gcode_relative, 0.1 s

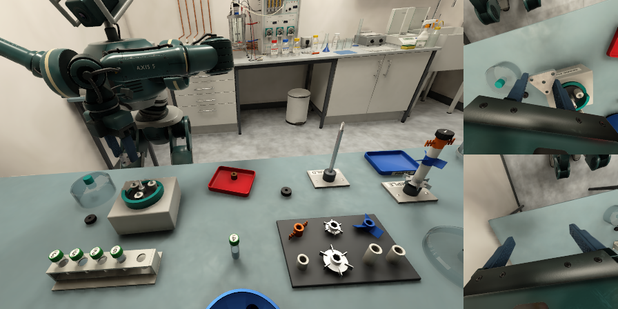R 350 -373 1083, 0 0 -100, 0 100 0, 110. L 461 130 910, -1 0 -100, 46 89 -1, 49. Base. Camera 916 417 1203, -82 -2 -57, 3 100 -7

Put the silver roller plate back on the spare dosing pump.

T2 G91 G1 X18.6 Y11.9 Z5.2 A0.0 B0.0 C0.0 S40.1
